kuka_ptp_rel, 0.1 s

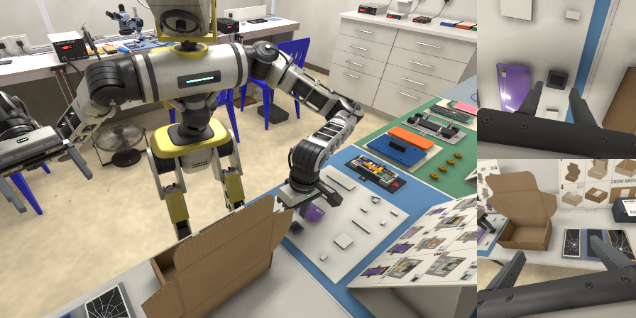R joints -30 35 74 143 -82 85 -20, 287 -358 250, 78 36 -52, 45 -89 5, 110. L joints 60 37 -69 106 -112 97 70, 415 140 47, 0 -1 -100, 12 -99 1, 45. Torso joints 371. Base. Camera 766 -195 609, -71 33 -62, 42 91 0

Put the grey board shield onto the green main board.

L: PTP_REL {A1 -0.64, A2 -0.05, A3 -0.43, A4 -0.47, A5 -0.72, A6 -0.83, A7 -0.28}
